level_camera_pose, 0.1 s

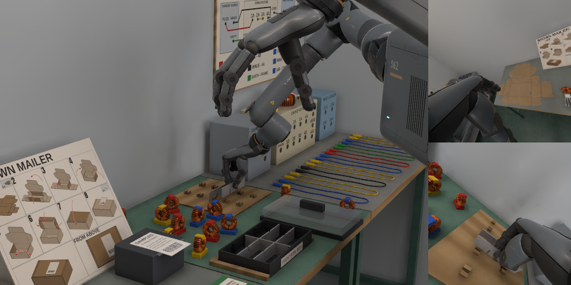R 64 631 1837, -9 99 6, -85 -11 52, 0, tips 17 39 123, 24 52 125, 6 52 124, -13 40 61. L 72 183 871, 0 100 0, 99 0 14, 96, tips 17 13 122, 29 -106 123, 6 -107 125, -18 -107 121. Base. Camera 687, 0 27 96, 100 -1 0
R516658709491599506415489552000t500500500i500500500m500500500r500500500 L518546468500600500599500514096t500500500i500500500m500500500r500500500 B500500500

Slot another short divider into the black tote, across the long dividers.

R516648704491599507420489559000t503523489i499487495m500490494r500500498
